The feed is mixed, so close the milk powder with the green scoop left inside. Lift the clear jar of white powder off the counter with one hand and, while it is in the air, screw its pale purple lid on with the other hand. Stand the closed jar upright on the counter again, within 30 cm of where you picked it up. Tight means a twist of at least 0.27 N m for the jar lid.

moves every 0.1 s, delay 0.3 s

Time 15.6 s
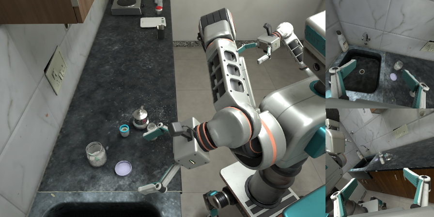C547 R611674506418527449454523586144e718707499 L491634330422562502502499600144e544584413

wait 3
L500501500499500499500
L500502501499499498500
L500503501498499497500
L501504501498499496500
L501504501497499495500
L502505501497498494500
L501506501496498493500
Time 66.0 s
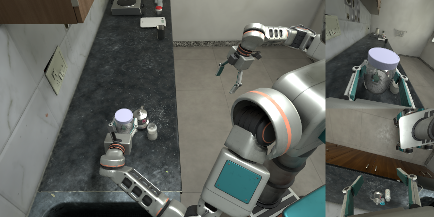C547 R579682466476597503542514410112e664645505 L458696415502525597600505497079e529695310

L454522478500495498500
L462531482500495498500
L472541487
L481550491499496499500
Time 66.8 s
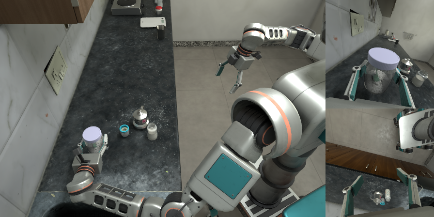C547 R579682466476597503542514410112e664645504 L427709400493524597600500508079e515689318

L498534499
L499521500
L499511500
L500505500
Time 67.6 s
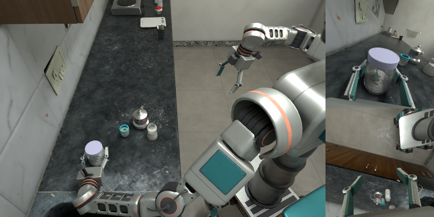C547 R579682466476597503542514410112e663645504 L425732399490524597599500510079e511691328

L500505499499500499527
hold
hold
L500500500
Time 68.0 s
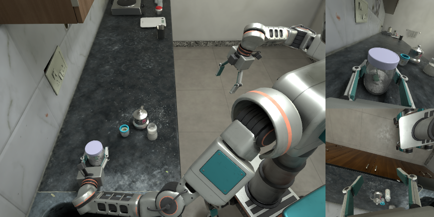C547 R579682466476597503542514410112e663645504 L425732399490524597599500510079e511691328

hold
hold
L500499498
L500498494
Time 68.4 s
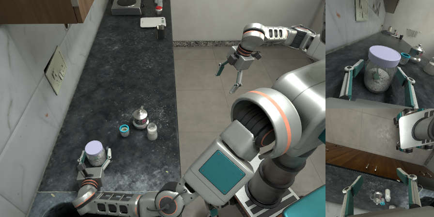C547 R578682466476597503542514410112e663645504 L425733399490525596599499510106e511691328

L501494488
L502490479
L503485469e507496480
L504480459
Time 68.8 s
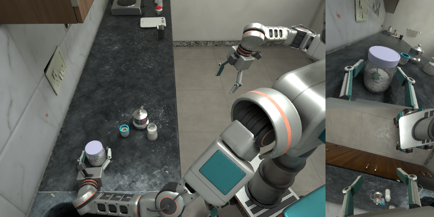C547 R578682466476597503542514410112e663645504 L425733399490525596599499510106e511691327

L504479455
R500500500 L504479457
L503483464
L503487474501500500500
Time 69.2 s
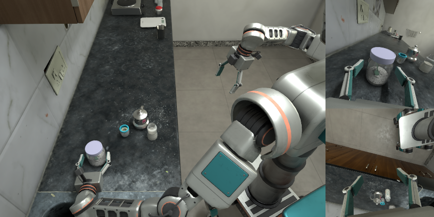C547 R579682466476597503542514410112e663645504 L426729390490525596599499510106e513690322

L502492484
L501496492
hold
hold
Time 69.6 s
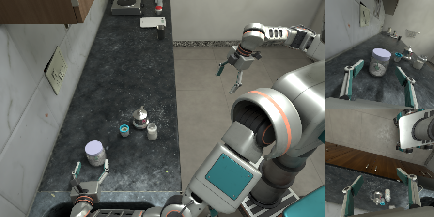C547 R579682466476597503542514410112e663645504 L427723378490525596599499510106e515686314

hold
hold
L500500500
hold
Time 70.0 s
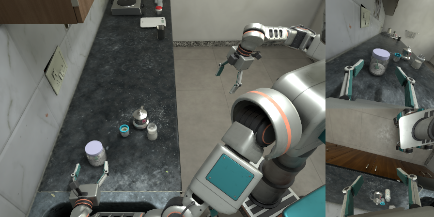C547 R578682466476597503542514410112e663645504 L427722375490525596599499510106e516685313

hold
hold
hold
hold
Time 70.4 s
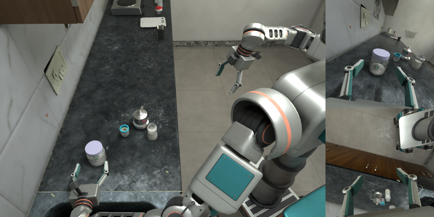C547 R578682466476597503542514410112e663645504 L427722375490525596599499510106e516685313

hold
hold
hold
hold
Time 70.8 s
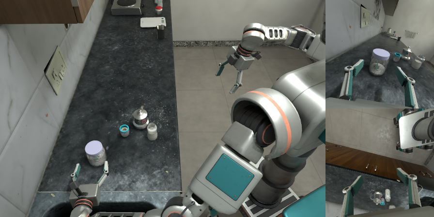C547 R579682466476597503542514410112e663645504 L427722375490525596599499510106e516685313

hold
hold
hold
hold
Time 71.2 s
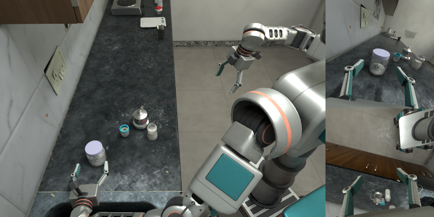C547 R579682466476597503542514410112e663645504 L427722375490525596599499510106e516685313

hold
hold
hold
hold
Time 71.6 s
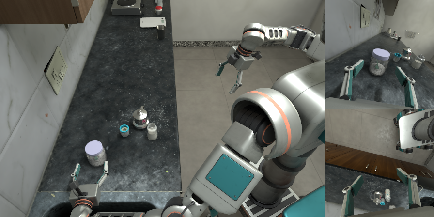C547 R579682466476597503542514410112e663645504 L427722375490525596599499510106e516685313

done
